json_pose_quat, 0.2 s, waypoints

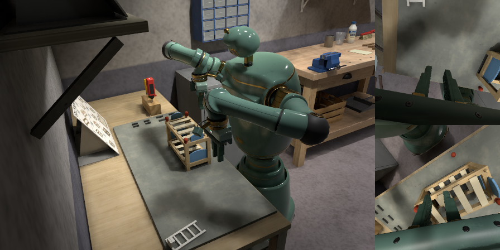R 364 -13 244, 0 -3 -100, 33 94 -3, 24. L 462 309 199, 0 1 -100, -1 -100 -1, 24. Base. Camera 852 991 763, -33 -81 -48, -91 41 -7
{"right": {"position": [0.364, -0.013, 0.244], "rotation": [0.001, 0.166, 0.986, -0.014], "gripper": 0.024}, "left": {"position": [0.462, 0.309, 0.199], "rotation": [0.004, -1.000, 0.005, 0.001], "gripper": 0.024}, "base": [0.000, 0.000, 0.000]}

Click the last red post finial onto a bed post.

{"right": {"position": [0.337, 0.062, 0.121], "rotation": [0.000, 0.041, 0.999, -0.003]}, "left": {"position": [0.462, 0.308, 0.199], "rotation": [0.004, -1.000, 0.005, 0.000]}, "base": [0.000, 0.000, -0.001]}
